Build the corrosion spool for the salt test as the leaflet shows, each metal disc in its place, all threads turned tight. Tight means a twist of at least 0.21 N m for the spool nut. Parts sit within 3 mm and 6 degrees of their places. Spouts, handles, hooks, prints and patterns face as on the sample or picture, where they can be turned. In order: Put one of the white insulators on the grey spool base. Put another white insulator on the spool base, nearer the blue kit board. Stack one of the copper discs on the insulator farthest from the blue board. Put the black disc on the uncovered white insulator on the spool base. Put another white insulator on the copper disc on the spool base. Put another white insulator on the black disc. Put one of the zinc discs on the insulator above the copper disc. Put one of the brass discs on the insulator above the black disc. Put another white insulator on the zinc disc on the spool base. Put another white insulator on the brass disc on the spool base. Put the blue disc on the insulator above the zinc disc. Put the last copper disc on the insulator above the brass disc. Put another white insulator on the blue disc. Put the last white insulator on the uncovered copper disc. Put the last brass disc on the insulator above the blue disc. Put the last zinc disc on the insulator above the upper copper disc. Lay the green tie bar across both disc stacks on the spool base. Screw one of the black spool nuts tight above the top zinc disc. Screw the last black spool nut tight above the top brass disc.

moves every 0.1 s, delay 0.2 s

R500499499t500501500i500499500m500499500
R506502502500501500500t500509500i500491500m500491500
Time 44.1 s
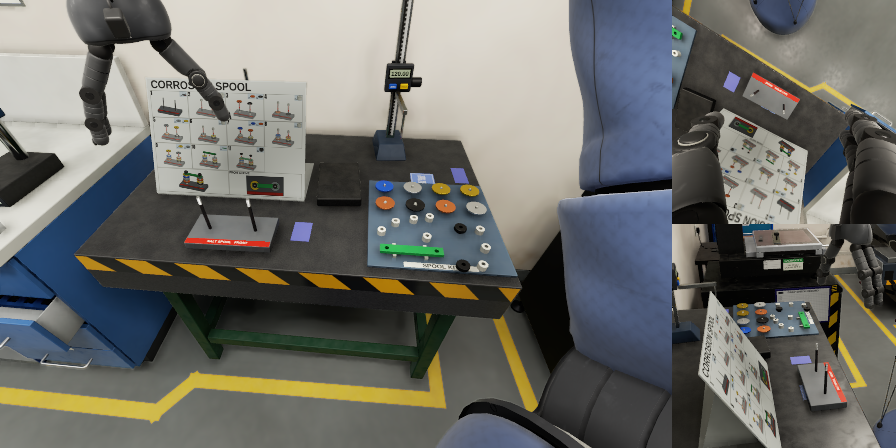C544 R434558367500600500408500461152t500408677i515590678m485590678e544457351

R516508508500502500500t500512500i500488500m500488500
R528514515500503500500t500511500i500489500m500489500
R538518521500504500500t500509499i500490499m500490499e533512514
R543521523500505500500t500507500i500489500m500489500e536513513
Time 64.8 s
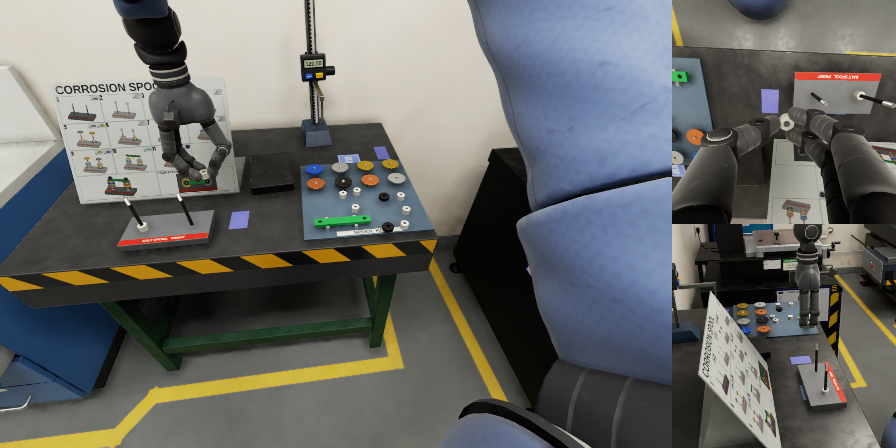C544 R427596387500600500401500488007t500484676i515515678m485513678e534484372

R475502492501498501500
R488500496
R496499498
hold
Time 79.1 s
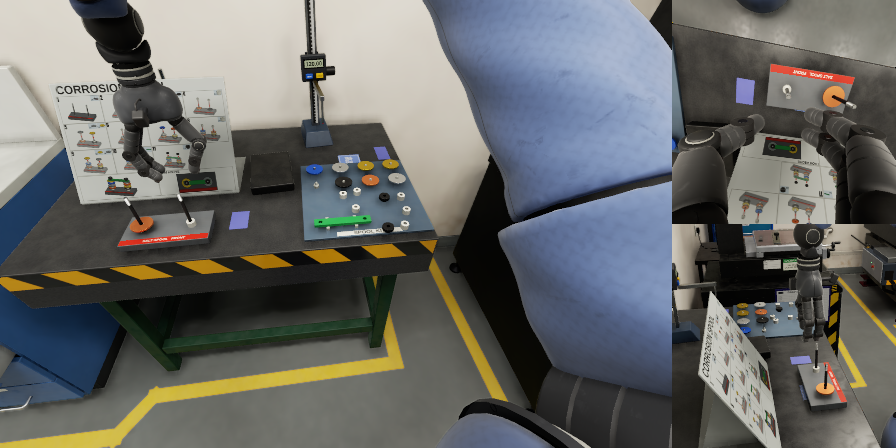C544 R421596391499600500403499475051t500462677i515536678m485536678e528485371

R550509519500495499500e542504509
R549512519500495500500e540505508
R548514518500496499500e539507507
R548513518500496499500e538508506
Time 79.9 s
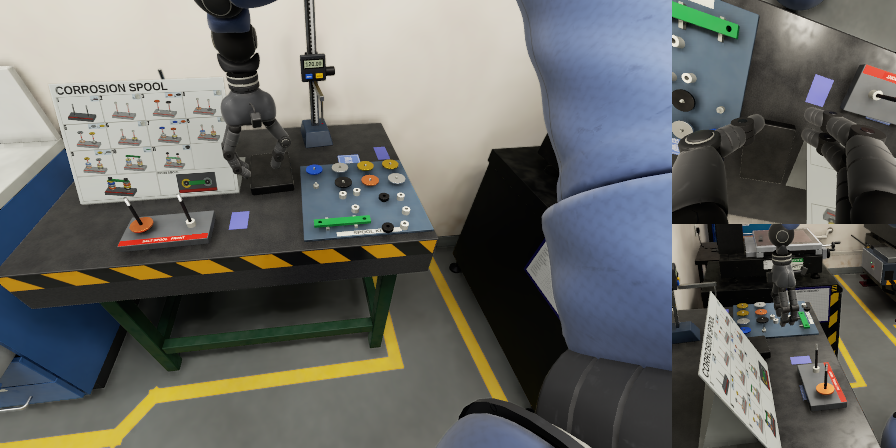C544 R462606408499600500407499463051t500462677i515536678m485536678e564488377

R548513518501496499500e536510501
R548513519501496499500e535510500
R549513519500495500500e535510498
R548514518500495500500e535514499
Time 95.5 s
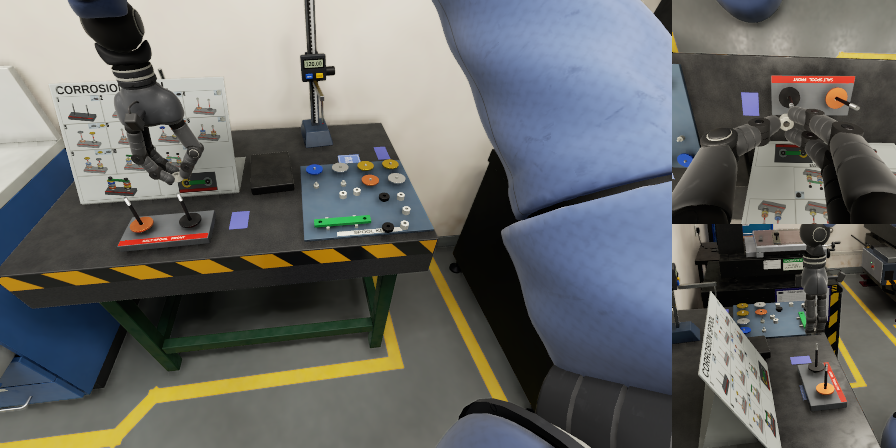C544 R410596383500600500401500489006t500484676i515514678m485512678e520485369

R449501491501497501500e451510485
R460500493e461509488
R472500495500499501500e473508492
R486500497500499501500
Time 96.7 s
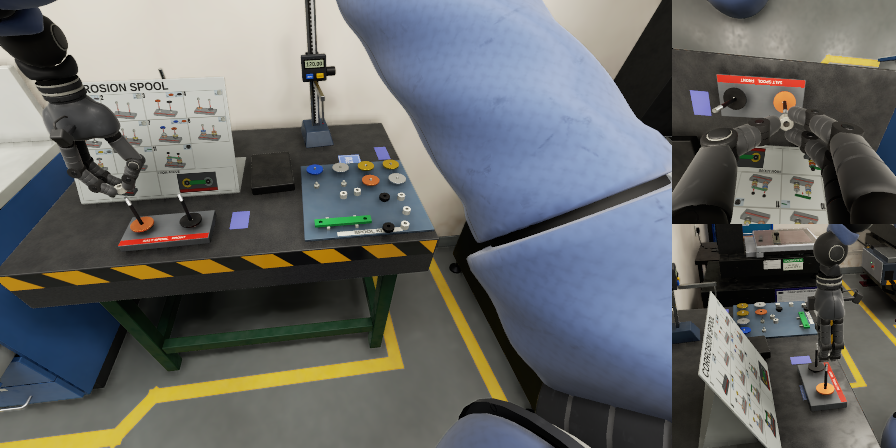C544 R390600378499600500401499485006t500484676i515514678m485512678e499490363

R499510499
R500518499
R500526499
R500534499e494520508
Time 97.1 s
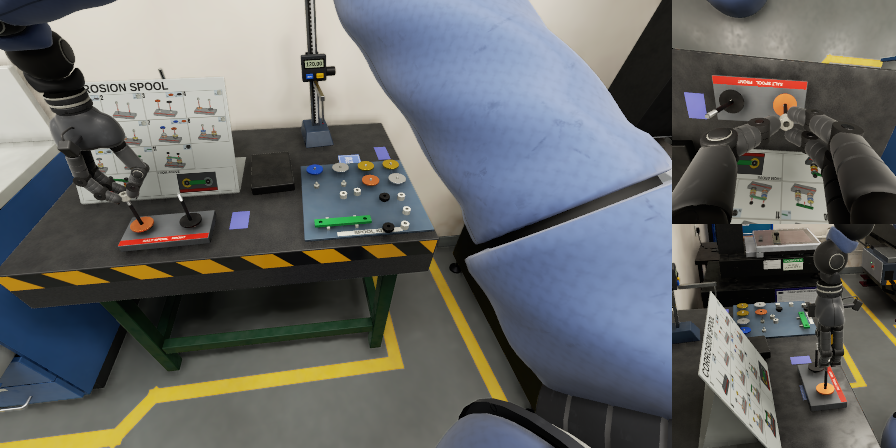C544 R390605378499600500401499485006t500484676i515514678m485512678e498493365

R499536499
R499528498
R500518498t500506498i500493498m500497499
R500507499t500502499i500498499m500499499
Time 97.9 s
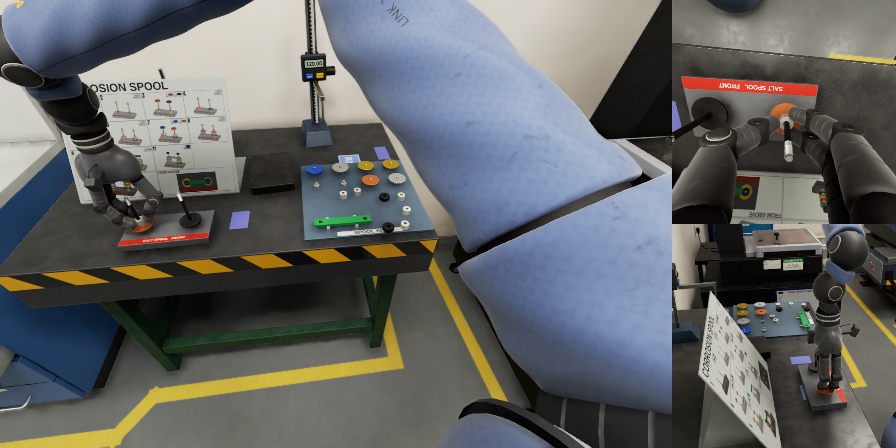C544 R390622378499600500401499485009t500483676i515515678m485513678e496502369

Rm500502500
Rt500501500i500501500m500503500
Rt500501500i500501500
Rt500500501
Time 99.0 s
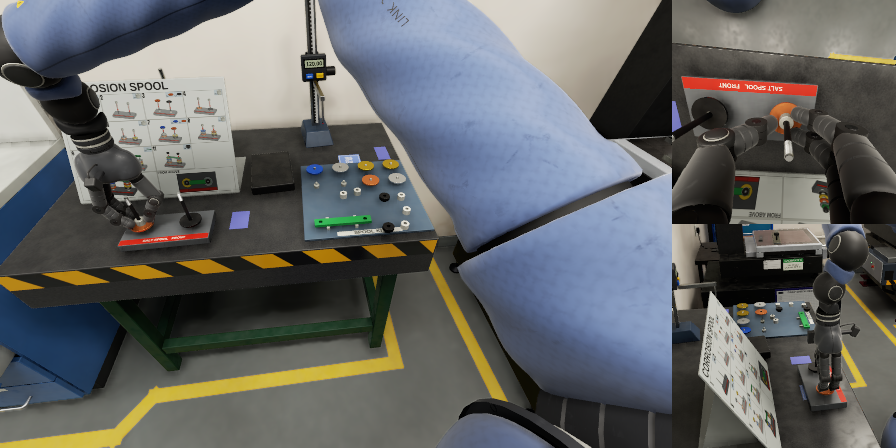C544 R390621378499600500401499485018t500479677i515520678m485519678e497501368

R501447499e503471485
R512452502500502499500e512474491
R526463507500503499500e524480500
R540480512500505500500e537489510
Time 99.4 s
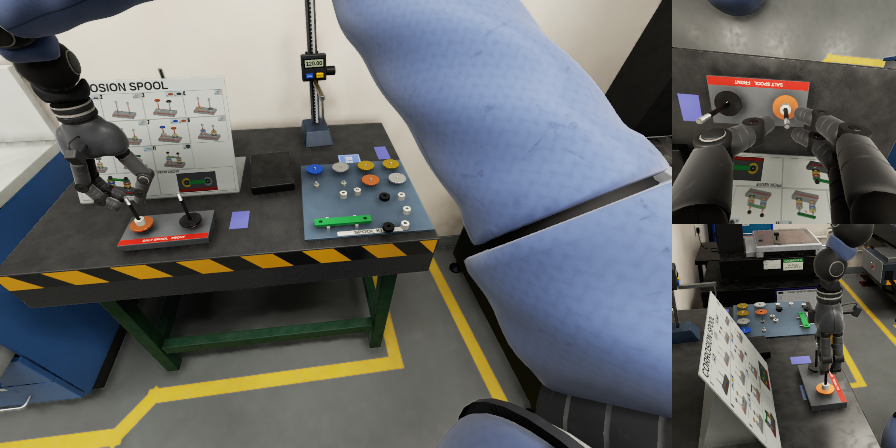C544 R391602378499600500401499485023t500476677i515522678m485522678e501490364

R549493514500506500500e545496516
R554500514500507500500e548499517
R554500514500506499500
R553500514499506499500
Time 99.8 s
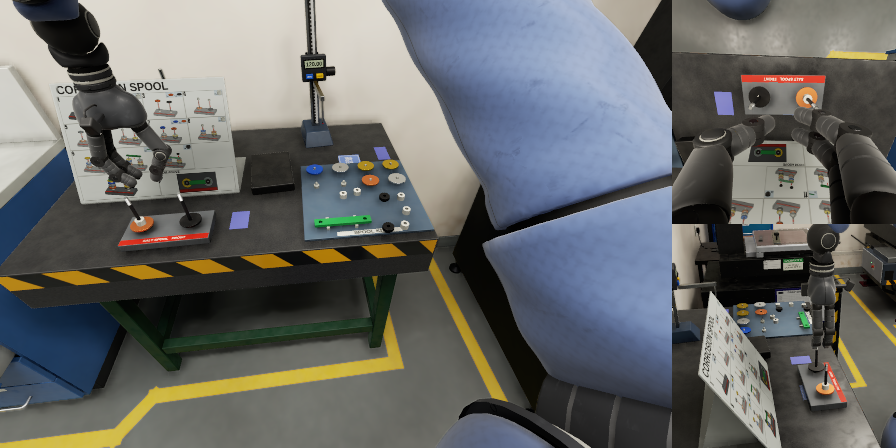C544 R408595384499600501400499493023t500476677i515522678m485522678e520486369

R552501514499507499500e547503512
R553505514500507499500e547504510
R553508514500506499500e547506509
R551511514500506499500e546509509
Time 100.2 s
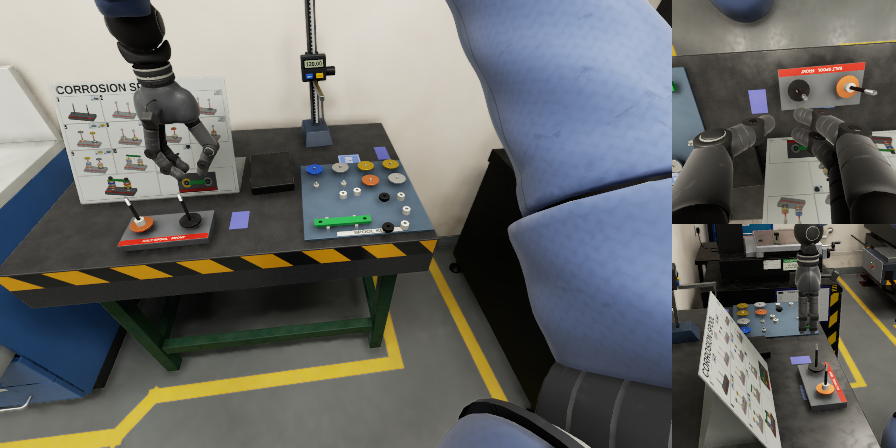C544 R431596390499600500400499502023t500476677i515522678m485522678e541486374

R551513514500506499500e545510508
R551515513500506499500e545512507
R550514513500506500500e545513505
R551514513500507500500e545514504
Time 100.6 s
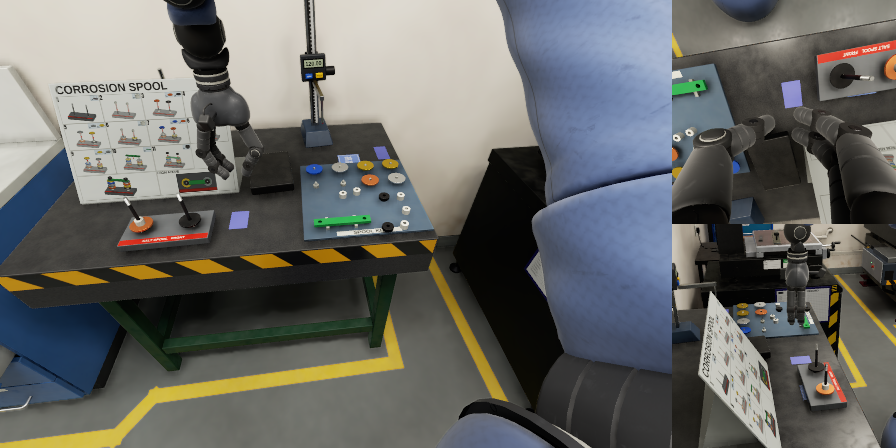C544 R452601397499600501401499511023t500476677i515522678m485522678e560490378

R551514514500507499500e544513502
R551515514500506499500e543513500
R550514514500506499500e542514499
R551514514500506499500e544514497
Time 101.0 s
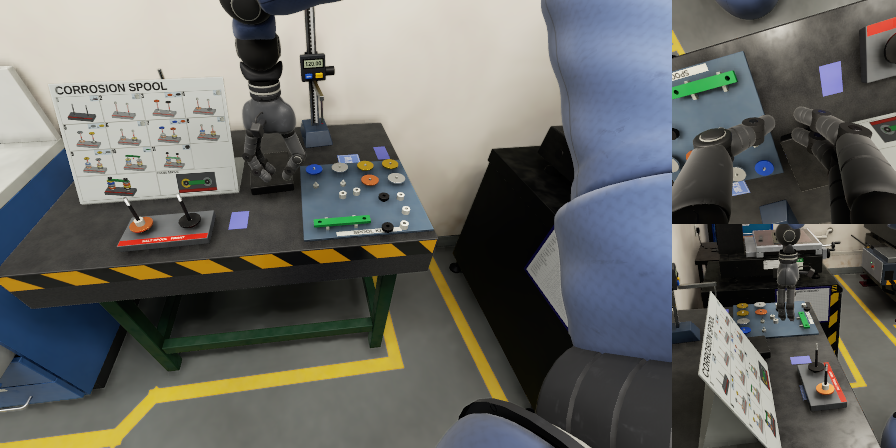C544 R473608403499600500402499521023t500476677i515522678m485522678e579495378

R550515513500506500500e542515496
R550517513500506500500e541517495
R546518512500506499500e536518496
R536518509500505499500e526517498
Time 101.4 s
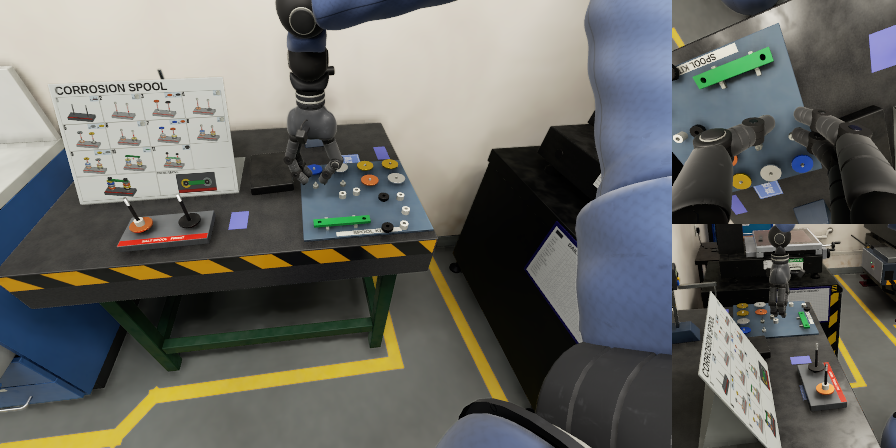C544 R495615410499600500404499529023t500476677i515522678m485522678e598500376

R522516505e516514500
R510509502501501499500e506508501
Re502504501
hold
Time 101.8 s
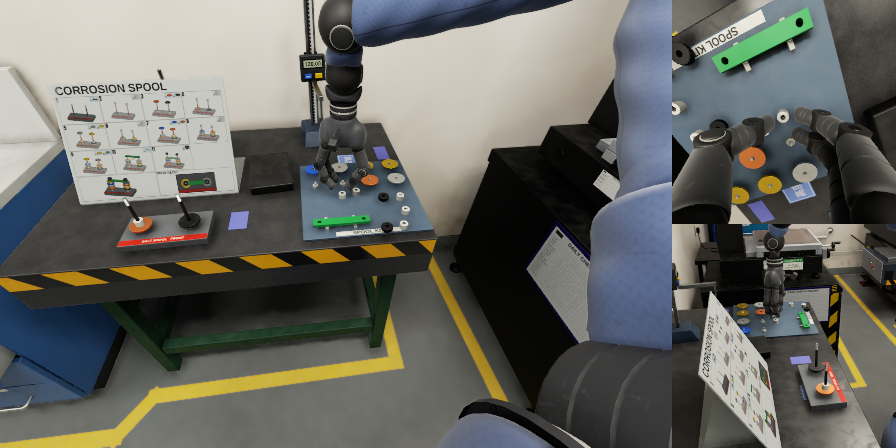C544 R508623414499600500406499534023t500476677i515522678m485522678e606505376

hold
hold
hold
R500506499
R500514499
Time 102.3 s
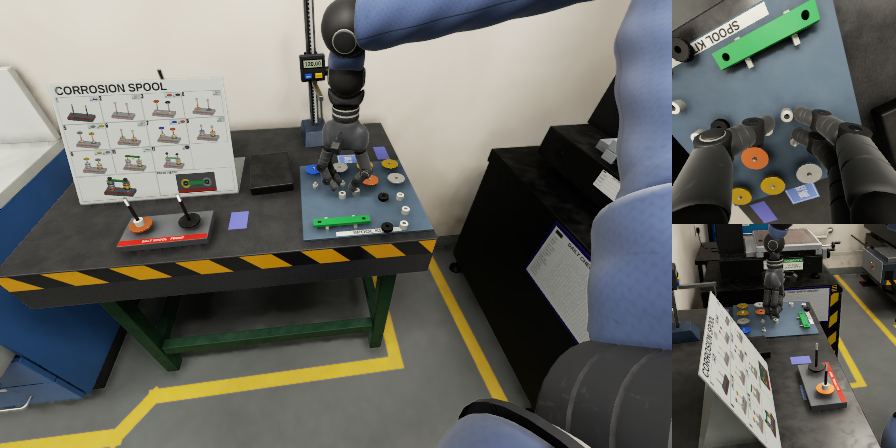C544 R508623414500600500406500535023t500476677i515522678m485522678e606505376

R500516499
R500513499
hold
R499501498
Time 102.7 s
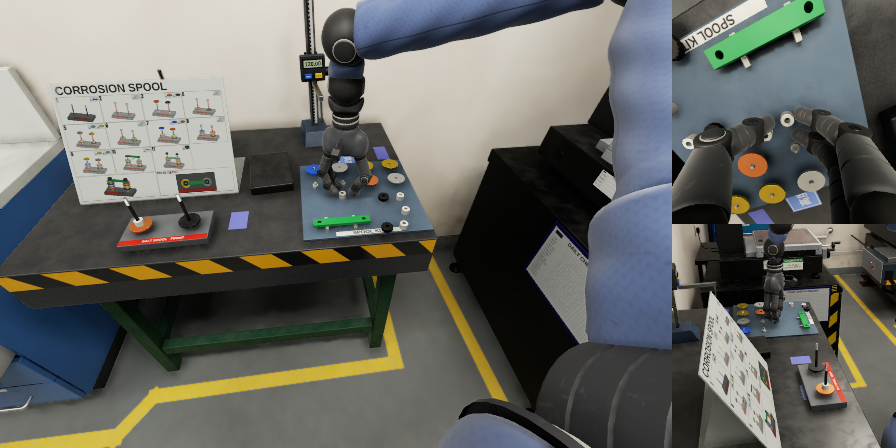C544 R509628414500600500406500535023t500476677i515522678m485522678e605509377

hold
Rt500505500i500494500m500495500
hold
Rt500505500m500495500
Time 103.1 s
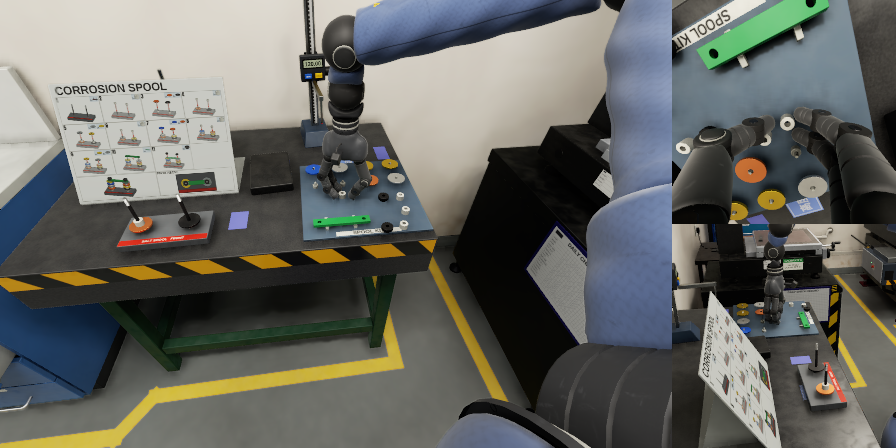C544 R508630414500600500406500535023t500476677i515522678m485522678e605509378

Rt500505500i500494500m500495500
Rt500505500i500494500m500495500
Rt500505500i500494500m500495500
Rt500502499i500498499m500499499
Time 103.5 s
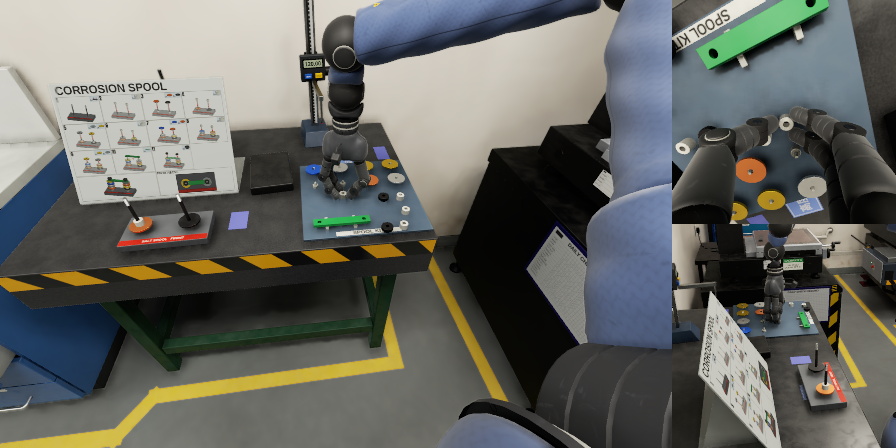C544 R508630414500600500406500535011t500483677i515516679m485516678e605509377

Rt500505498i500496498m500497498
Rt500508496i500494497m500494497
Rt500510496i500492497m500492497
hold
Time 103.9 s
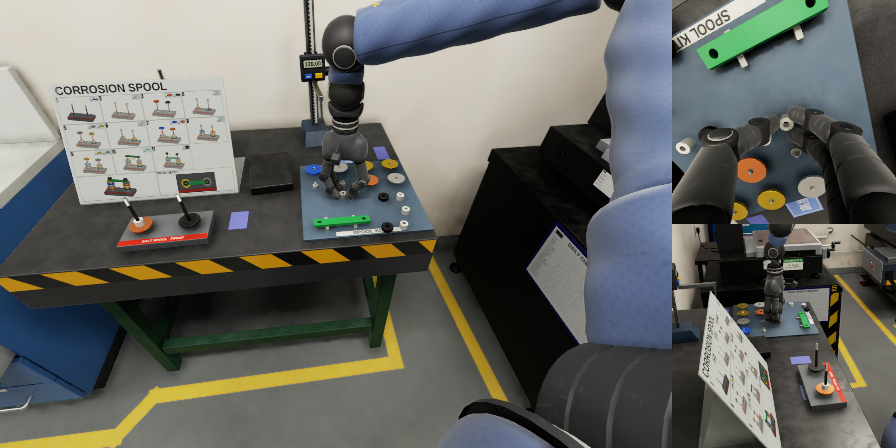C544 R508630414500600500406500535008t500484677i515514678m485515678e605509377

Rm500492497
Rt500509496
hold
hold
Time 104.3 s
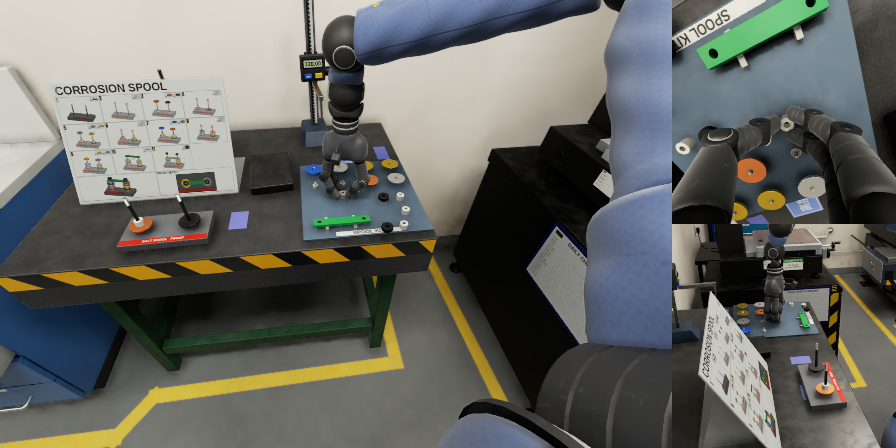C544 R508630414500600500406500535006t500485676i515513678m485515678e605509377

R500490499e501496498
R497481498e499490496
R485474494500498500500e491487498
R471472490500496500500e480486502
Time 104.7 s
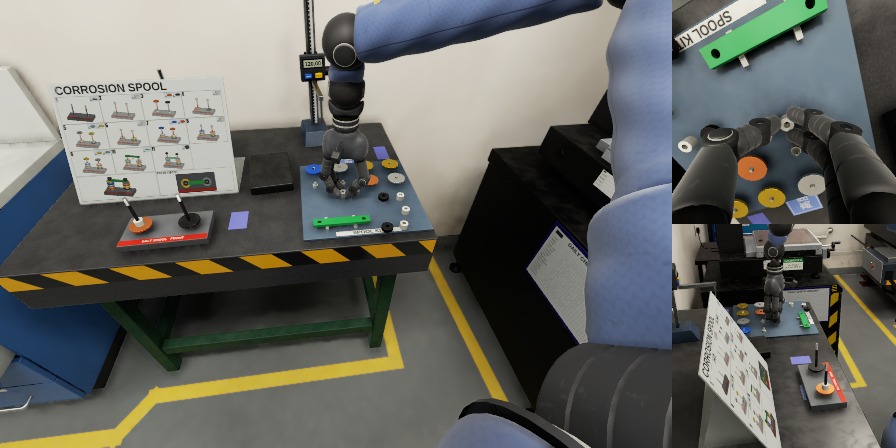C544 R508626414500600500406499535006t500485676i515513678m485515678e605507376

R459475487500494500500e469485505
R453478485500493500500e463485506
R451481484500492500500e460487506
R451481484500492500500e460488505
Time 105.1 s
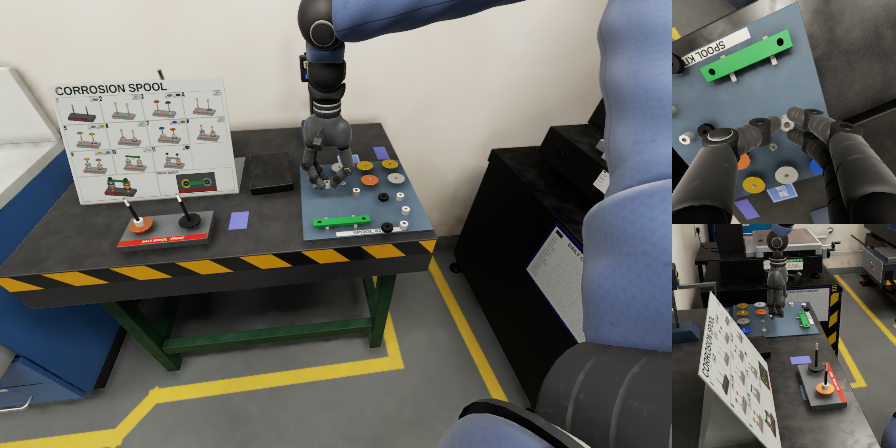C544 R493617409499600500404499527006t500485676i515513678m485515678e594500378

R451481483500492500500e459488503
R451480483500493500500e459489502
R451480484500493500500e459490501
R451480484500492501500e459490500
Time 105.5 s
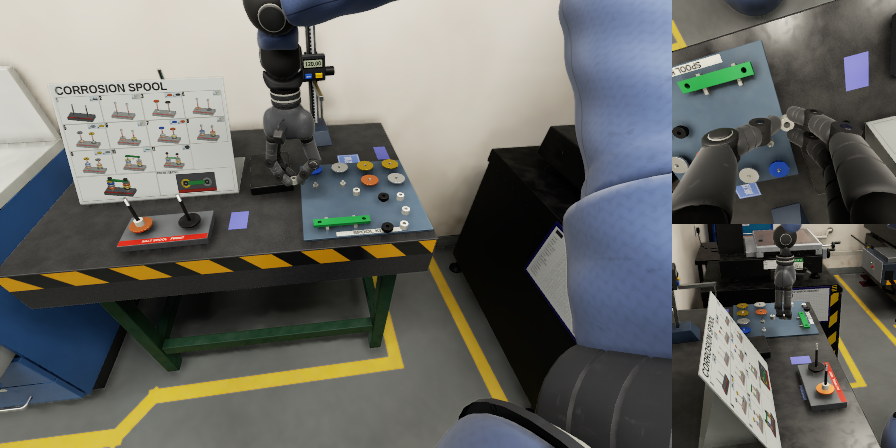C544 R473609402500600501401500516006t500485676i515513678m485515678e576493378

R451481484500492501500e459490498
R451481483500493500500e457490497
R451481483500493500500e456491495
R450482483500492501500e456492494
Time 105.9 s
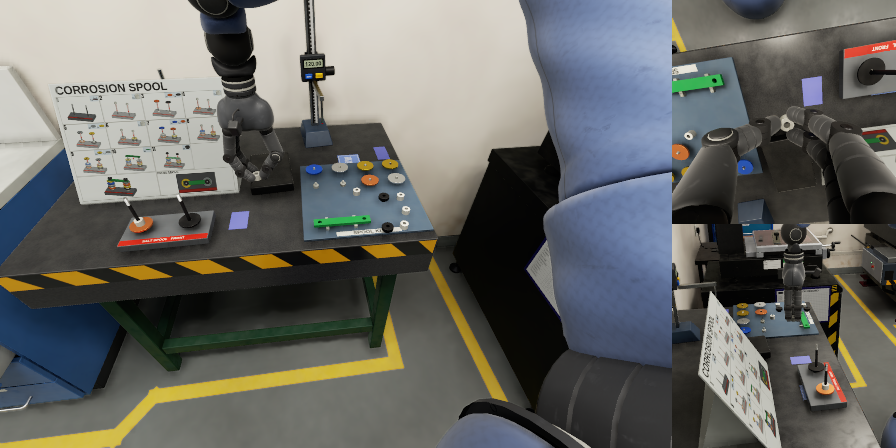C544 R453601396500600500400500505006t500485676i515513678m485515678e558488377

R450485483500492501500e456494493
R450490483500492500500e454497493
R451496484500492500500e454501494
R454500485500493500500e457505495
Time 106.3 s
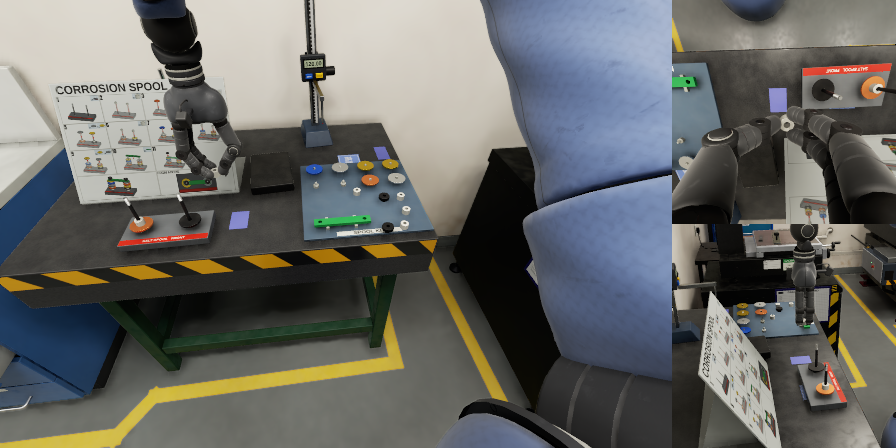C544 R432595389500600500400500494006t500485676i515513678m485515678e539484373

R464502488500495501500e467505496
R476502491501497501500
R488500495501498501500
hold
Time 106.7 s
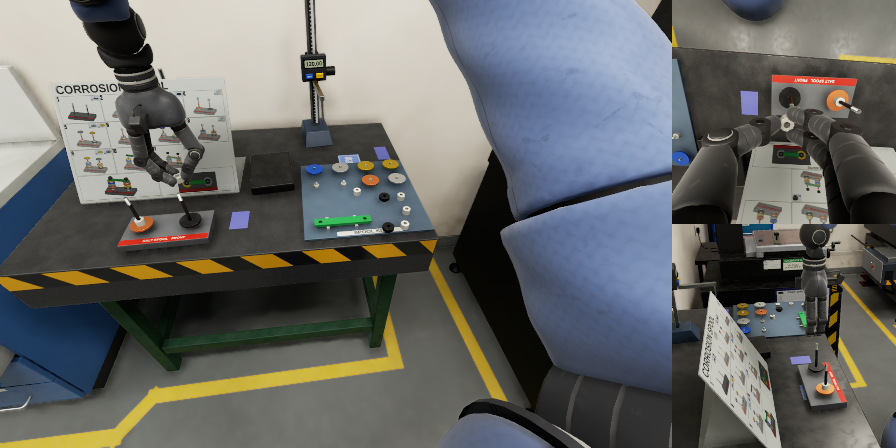C544 R418597384500600500401500486006t500485676i515513678m485515678e525485371

hold
hold
R501504495
R503509492
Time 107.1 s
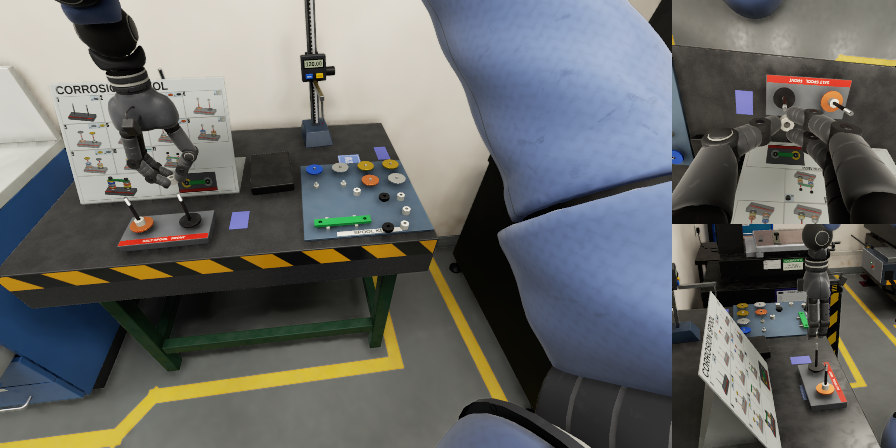C544 R416597384499600500401499485006t500485676i515513678m485515678e524485370

R503511493
R501510496
R500510498
R500511499
